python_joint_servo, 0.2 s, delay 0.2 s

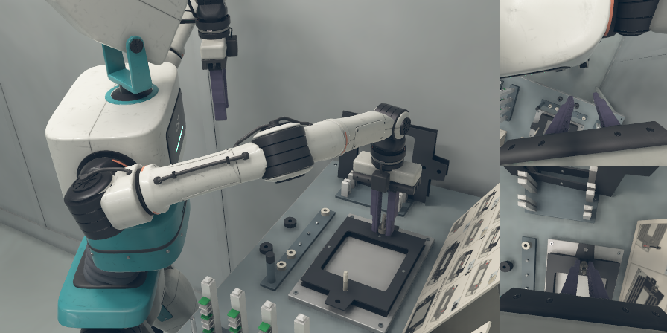R joints 105 -1 -120 54 -59 75 -11, 562 -10 31, 1 0 -100, 86 -51 0, 19. L joints 145 38 -90 124 -36 94 -93, 225 120 269, 0 0 -100, 0 100 0, 48. Torso joints 353. Base. Camera 348 -1000 828, -5 84 -53, 100 2 -6
right.servo_j([1.830, -0.025, -2.098, 0.950, -1.037, 1.312, -0.200])
right.gripper.move(0.019)
left.servo_j([2.523, 0.667, -1.579, 2.158, -0.623, 1.632, -1.623])
left.gripper.move(0.048)
torso.move(0.353)
base.move(0.000, 0.000, 0.000)

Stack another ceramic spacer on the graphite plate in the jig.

right.servo_j([1.831, -0.025, -2.098, 0.951, -1.037, 1.312, -0.200])
right.gripper.move(0.032)
